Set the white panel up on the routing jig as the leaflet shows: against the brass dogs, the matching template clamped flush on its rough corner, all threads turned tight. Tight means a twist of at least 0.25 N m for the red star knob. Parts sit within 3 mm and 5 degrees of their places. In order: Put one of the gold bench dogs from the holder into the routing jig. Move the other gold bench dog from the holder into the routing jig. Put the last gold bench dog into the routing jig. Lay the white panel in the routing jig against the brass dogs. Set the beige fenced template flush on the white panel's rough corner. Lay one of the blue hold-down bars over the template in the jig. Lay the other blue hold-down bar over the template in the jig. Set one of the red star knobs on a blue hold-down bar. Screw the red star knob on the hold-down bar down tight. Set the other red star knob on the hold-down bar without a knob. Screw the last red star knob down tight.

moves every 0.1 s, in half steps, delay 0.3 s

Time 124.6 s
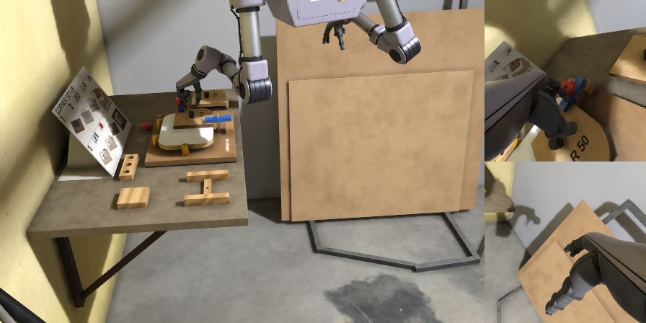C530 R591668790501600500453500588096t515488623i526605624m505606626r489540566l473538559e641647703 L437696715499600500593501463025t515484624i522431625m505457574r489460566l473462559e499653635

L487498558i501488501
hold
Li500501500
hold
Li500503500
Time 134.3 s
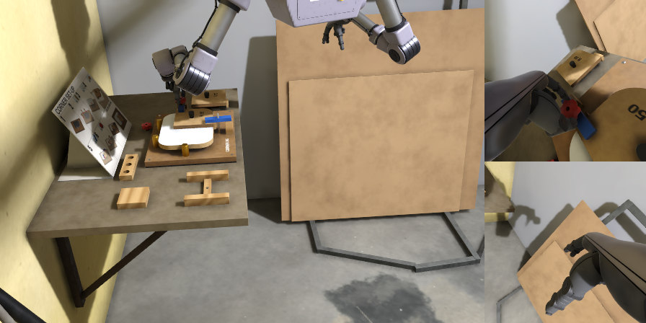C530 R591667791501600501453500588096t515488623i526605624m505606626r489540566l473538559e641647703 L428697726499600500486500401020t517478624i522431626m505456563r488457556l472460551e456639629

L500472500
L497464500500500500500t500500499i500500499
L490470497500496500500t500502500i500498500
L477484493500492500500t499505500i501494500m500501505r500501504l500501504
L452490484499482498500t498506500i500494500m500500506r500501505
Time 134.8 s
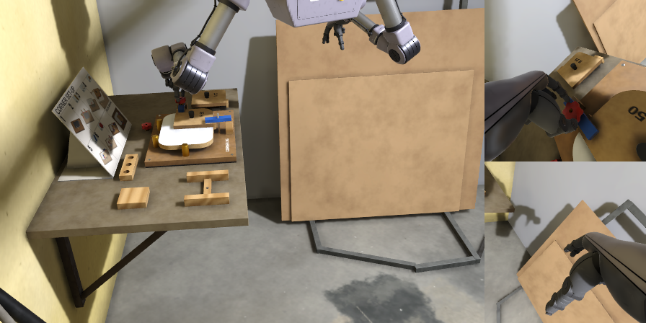C530 R591667791501600501453500588096t515488623i526605624m505606626r489540566l473538559e641647703 L428692726499600500486500401022t517479624i523429625m505456563r488458556l472460551e453636627

L427492478500472500500m500500506r500500506l500501505
L411504473500464500500t499502500m500500506r500501506l500501505
L408526473502462499500m500501505
L412552472500462500500r500501503
L423570476501466502500l500500501
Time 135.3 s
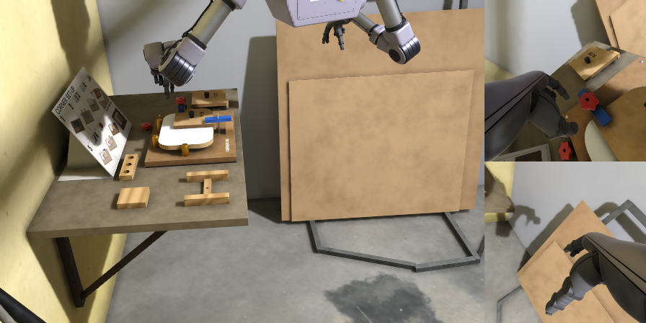C530 R591667790500600500453500588096t515488623i526605624m505606626r489540566l473538559e641647703 L414689722500600499505499400031t516485624i523422625m505456571r489459563l473462557e444627624

L437578481501472502500
L449568484501480502500
L464548490500486503500
L481526495498492501500
L494512499
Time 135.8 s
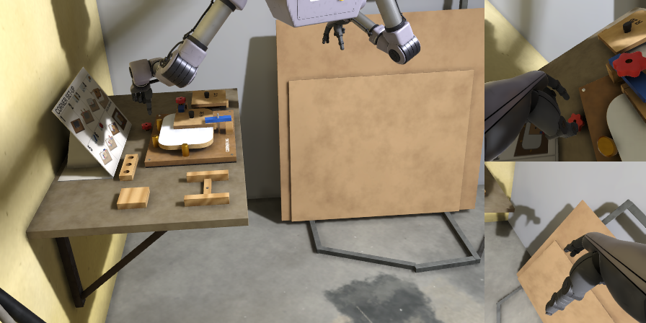C530 R591667791501600501453500589096t515488623i526605624m505606626r489540566l473538559e641647703 L395705716501600500532500405031t516486624i523422625m505457574r489460566l473462559e447633630

hold
hold
hold
hold
L500508500501498502500
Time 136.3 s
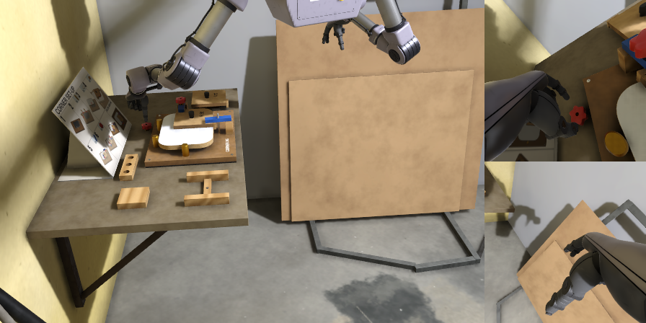C530 R591667791501600501453500588096t515488623i526605624m505606626r489540566l473538559e641647703 L392709715500600500535500406031t516486624i523422625m505457574r489460566l473462559e448635632

L502518499
L502530499
L500536500
L498536501
L500528500t500498500i500501500
L500518500t500495500i500505500
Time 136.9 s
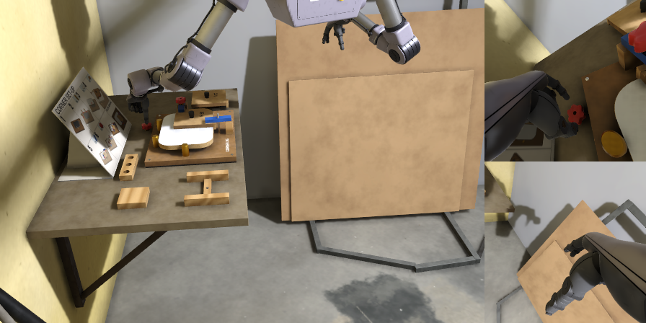C530 R591667790501600501453500588096t515488623i526605624m505606626r489540566l473538559e641647703 L392713715500600500536500407031t516486624i523422625m505457574r489460566l473462559e451638635

L500512500t499492500i499508500
L500506500t499490500i499510500
Lt500497500i500503500
Lt501493499i500506499m500500498r500500498l500500498
Lt502488497i499511496m500500497r500500497
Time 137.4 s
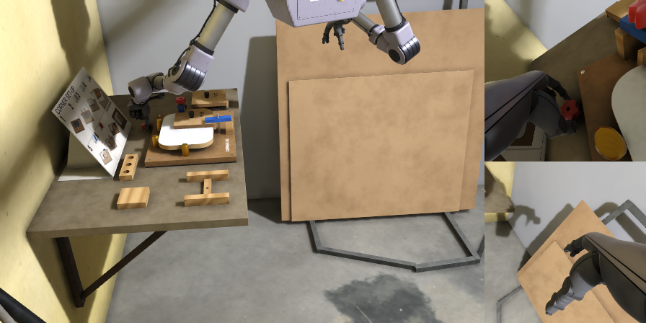C530 R591667791501600501453500589096t515488623i526605624m505606626r489540566l473538559e641647703 L392719715500600500536500407022t515480624i523429625m505457574r489460566l473462559e452640638

Lt501488497i499512496m500500497r500500497l500500497
Lt501486497i499514496m500500497r500500497
Li499514497m500500497r500500497l500500498
Lt503486497m500500497r500500497l500500498
L500496500m500500497r500499497l500500498
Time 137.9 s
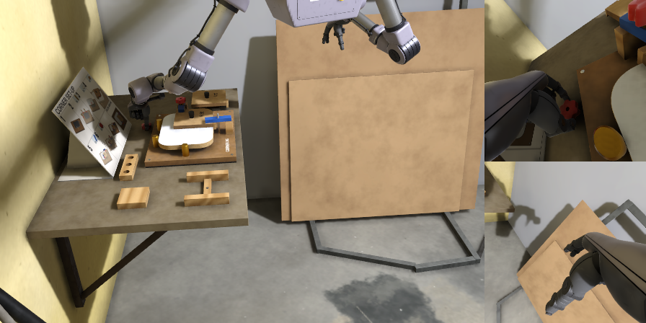C530 R591667791501600501453500588096t515488623i526605624m505606626r489540566l473538559e641647703 L392719715500600500536500407019t514478624i523430625m505457570r489460563l473462556e452640638

L500492500
L500484500500498500500m500500497r500499498l500499498
L503476500500492500500
L509458498500482500500m500499498r500499498l500499498
L517436499500472500500
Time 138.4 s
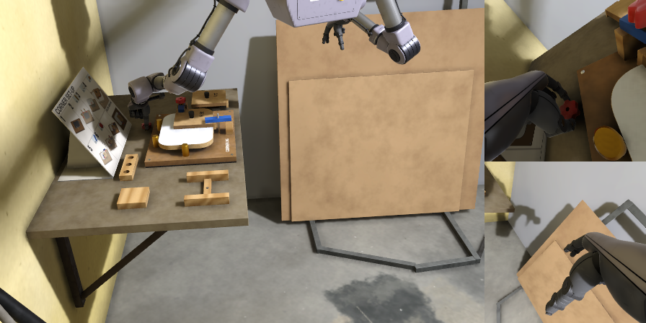C530 R591667791501600501453500588096t515488623i526605624m505606626r489540566l473538559e641647703 L392717715500600500536500407019t514477624i523430625m505457565r488459558l473462553e452639637

L522430498500458500500
L527438499500448500500m500499499r500499499l500499499
L533454500500442500500
L534466499500438500500
L534476499500436500500
